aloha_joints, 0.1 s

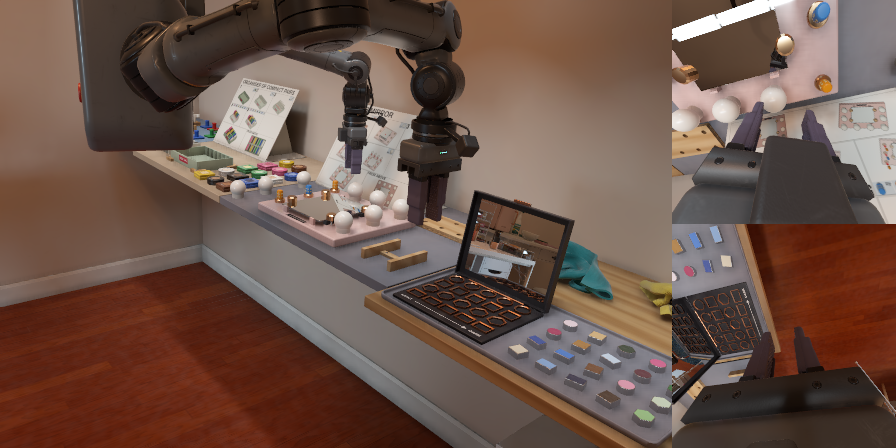R joints 129 62 -126 113 -82 15 28, 431 -370 242, 0 0 -100, -95 -32 0, 30. L joints 98 42 -117 66 -72 14 -69, 587 400 121, 1 0 -100, 8 100 0, 56. Torso joints 491. Base. Camera -4 -1192 543, 31 89 -33, 95 -31 5
[1.716, 0.732, -2.038, 1.159, -1.265, 0.243, -1.206, 0.60, 2.250, 1.078, -2.204, 1.977, -1.436, 0.270, 0.493, 0.32, 0.491, 0.000, 0.000, 0.000]

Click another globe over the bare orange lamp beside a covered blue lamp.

[1.747, 0.812, -2.068, 1.166, -1.277, 0.257, -1.345, 0.63, 2.250, 1.077, -2.204, 1.977, -1.437, 0.270, 0.494, 0.32, 0.491, 0.000, 0.000, 0.000]
